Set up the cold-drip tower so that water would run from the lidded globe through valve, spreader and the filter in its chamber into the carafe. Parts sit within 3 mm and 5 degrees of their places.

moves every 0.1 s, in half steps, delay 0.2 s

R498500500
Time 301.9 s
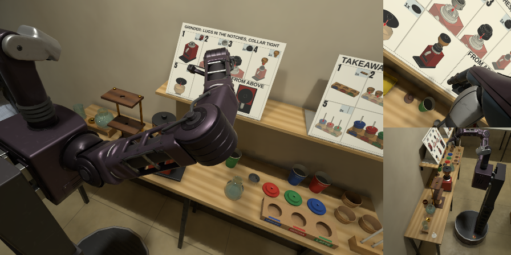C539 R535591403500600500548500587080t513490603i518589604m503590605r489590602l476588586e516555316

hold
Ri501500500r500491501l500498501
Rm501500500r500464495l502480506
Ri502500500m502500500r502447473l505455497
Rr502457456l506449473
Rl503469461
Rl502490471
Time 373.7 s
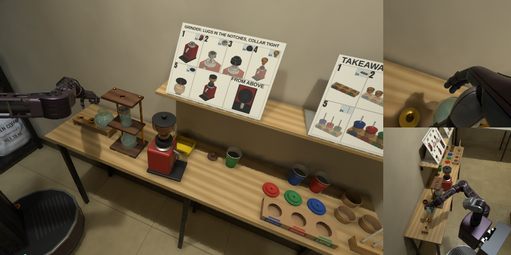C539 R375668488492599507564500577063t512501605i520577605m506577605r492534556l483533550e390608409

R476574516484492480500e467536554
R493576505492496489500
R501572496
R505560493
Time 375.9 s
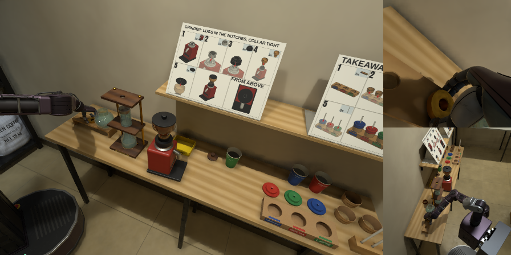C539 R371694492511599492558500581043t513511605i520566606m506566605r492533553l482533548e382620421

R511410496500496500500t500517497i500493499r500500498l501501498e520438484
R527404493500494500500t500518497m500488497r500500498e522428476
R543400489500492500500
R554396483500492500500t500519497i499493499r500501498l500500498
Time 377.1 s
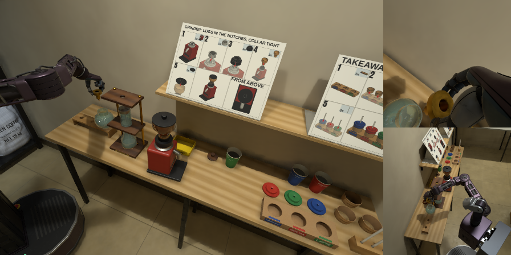C539 R395635482512599493550500586041t513511605i520565605m505565606r491535548l482534543e391583396

R554404458500504498500
R565414454500506500500
R576432448498506500500
R588448446500508500500e498490466
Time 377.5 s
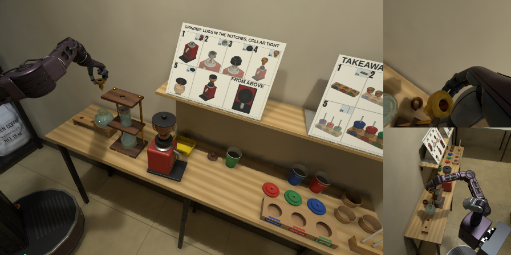C539 R406615473512599493552499586041t513511605i520565605m505565606r491536547l482535543e391577388

R592462446500510498500e500496474
R587480449500510498500e500502478
R570504458
R548524472500504498500
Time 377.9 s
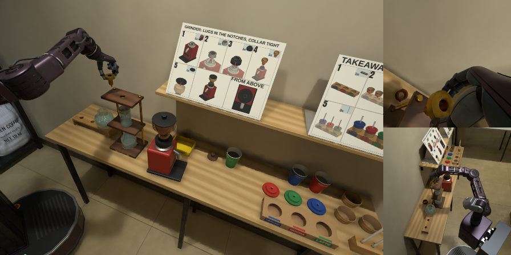C539 R425606463511599493556500583041t512511605i520565605m505565606r491536547l482535543e391576382

R524538486
R507536495500502500500
R498520498
hold
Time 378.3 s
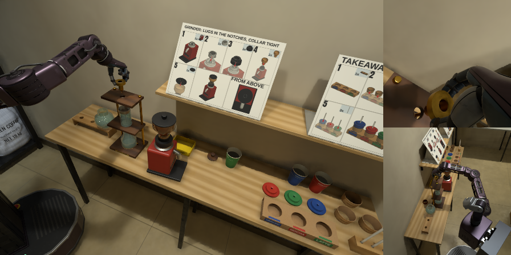C539 R434611457511599492559500581041t512511605i520565605m505565606r491536547l482535543e392580380

R496498501
hold
hold
R496502501
R496510503t499519497
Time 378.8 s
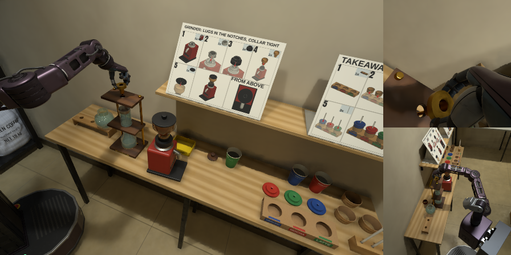C539 R434613457511599492559500581041t512511605i520565605m505565606r491536547l482535543e392581380

R498514502
R498514500
R496514501
R496514501
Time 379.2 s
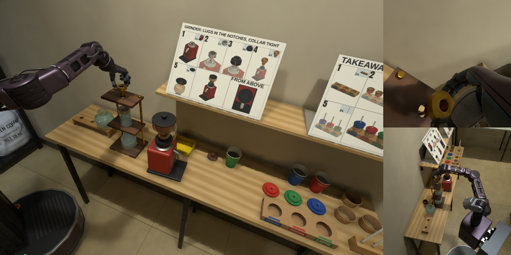C539 R434616458511599492559500581041t511511605i520565605m505565606r491536547l482535543e392582380

R496514501
R496514501
R496522501t502519497
R498530500
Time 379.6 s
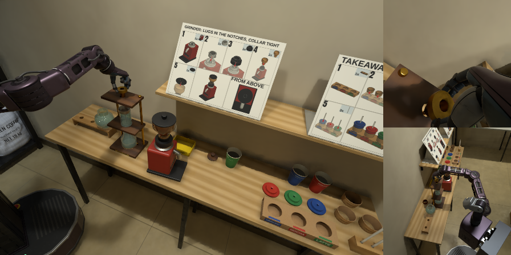C539 R434619458511599492559500581041t511511605i520565605m505565606r491536547l482535543e393584379

R498530500
R498526500
R496516501
R496506501
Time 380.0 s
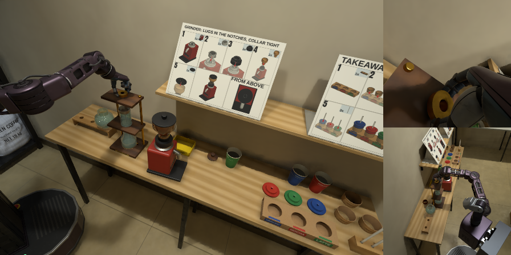C539 R434625458511599492559500581041t512511605i520565605m505565606r491536547l482535543e393586379

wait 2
Rt500512498i500496499m500493498
R498500500t500502500i500499500m500499500
Rt500498500i500502500m500502500
Rt500497500i500504500m500504500
Rt500493500i500508500m500509500r500499501l500499501
Rt500490499i500513500m500511499l500500502
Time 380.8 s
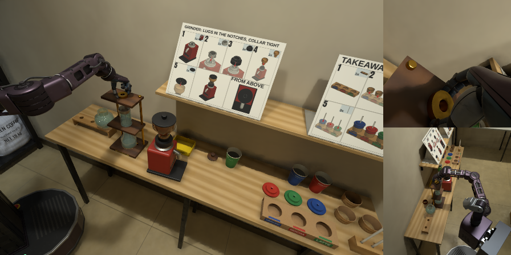C539 R434626458511599492559500581045t512509605i520566605m505567606r491536547l482535543e393587379

Rt500494500i500513500r500499505l500499503
Rt500498500i500510500m500503500r500499504l501498505
Ri500506499
Ri500502499r500500502l500500502
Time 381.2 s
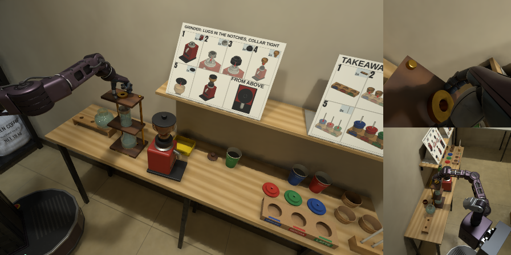C539 R434626458511599492559500581066t512500604i520581605m505578605r491534551l482534546e393587379

Ri500496500l500500501
Ri500495501r500500502l500500501
hold
Ri500497501r500500502
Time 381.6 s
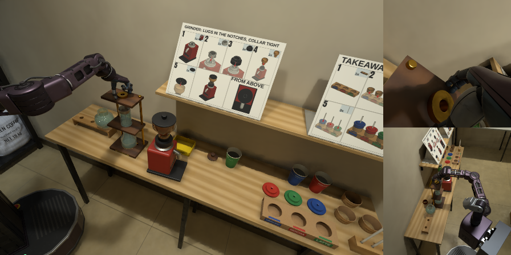C539 R434626458511599492559500581065t512501604i520580605m505577606r491534553l482533549e393587379

Rl501500501
R496494501t500494500i500504500m500506499
R494476501i500505500
R491458506m500505500e495474505
R480450514
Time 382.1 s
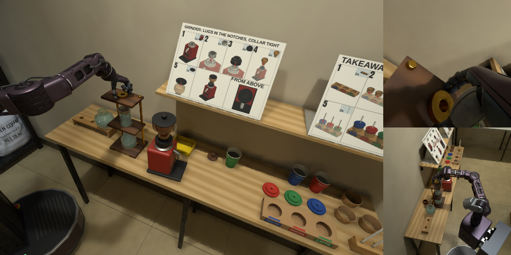C539 R434625458511599492559500581070t512498605i520580606m505580605r491534555l482533550e393586379

R468456524500500500500
R449480543503498504500
R431506560505498505500
R417530571505498507500
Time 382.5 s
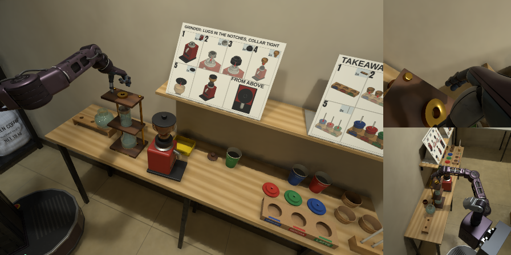C539 R430616461511599493559500581076t512495604i520583606m505583605r491534555l482533550e392581382

R407542575505496507500e498504549
R404558567
R410576554503500504500
R421596536503502506500
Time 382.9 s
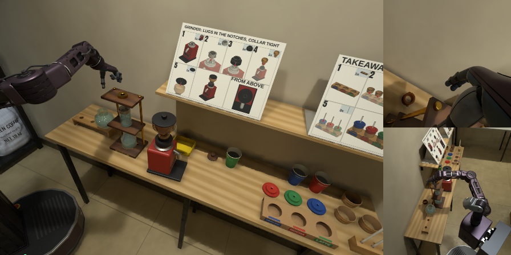C539 R413623475506600496557500582076t512495604i520583606m505583605r491534555l482533550e392582391

R437610521505504505500
R451618510505504507500
R464616504505504507500e504560513
R478606502e502556512
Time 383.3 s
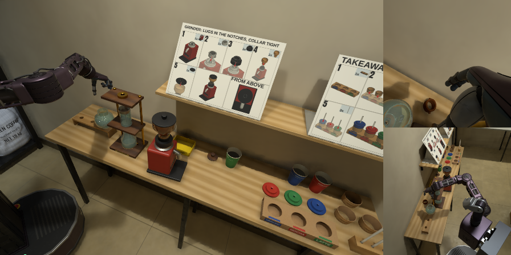C539 R399643482503600498559500581075t512495604i520583606m505583605r491534555l482533550e393593397

R488588500e502548510
R496570499
R498554498
R500542500
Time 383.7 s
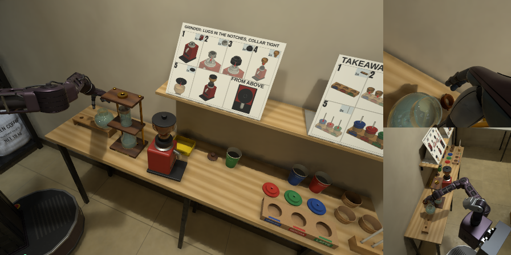C539 R395664482500600500560500580075t512495604i520583606m505583605r491534555l482533550e393603399

R498536500
R496520501
hold
hold
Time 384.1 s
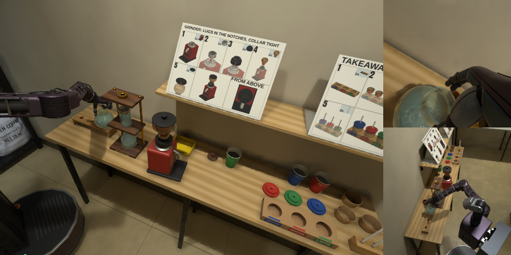C539 R395673482500600500560500580075t512495604i520583606m505583605r491534555l482533550e393608400

R498500500
hold
Rt500512500i500489500m500489500
hold
Rt500511500i500490500m500489500
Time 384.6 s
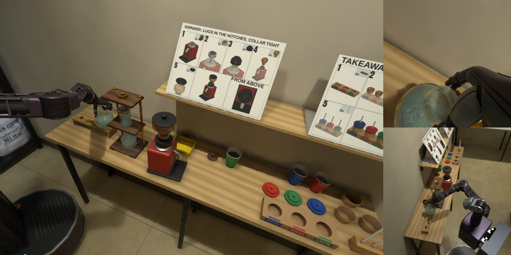C539 R395673482500600500560500580075t512495605i520583606m505583606r491534555l482533550e393608400

Rt500506500i500490500m500490500
Rt501504500i500499500m500499499
Rt501514500i500497500m500496499r500500498l500500498
Rt501523497i499494499m500493498
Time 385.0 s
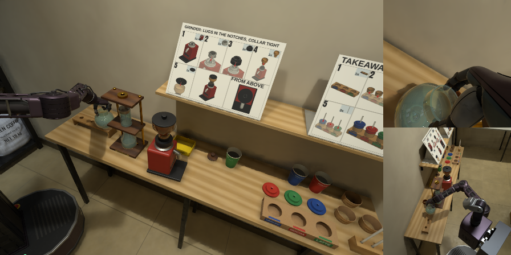C539 R395673482500600500560500580053t512505605i520571606m505571606r491534555l482533550e393608400

Ri499492499m500491498r500500498
R498486500t501523496i499488499m500488498r500500498l501500498
R498464500i499487499m500486498r500500498
R498440500500498500500r500500498l501500498
